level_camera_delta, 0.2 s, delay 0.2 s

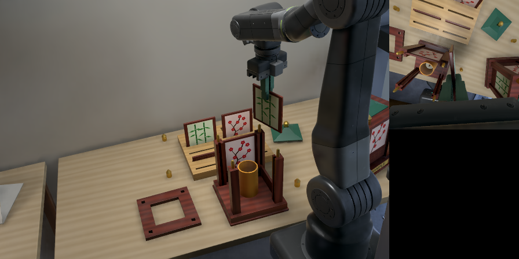R 150 588 1014, 0 100 1, 80 0 60, 5. Camera 899, -6 56 83, 99 10 0

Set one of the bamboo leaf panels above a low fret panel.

R494470424500542500495
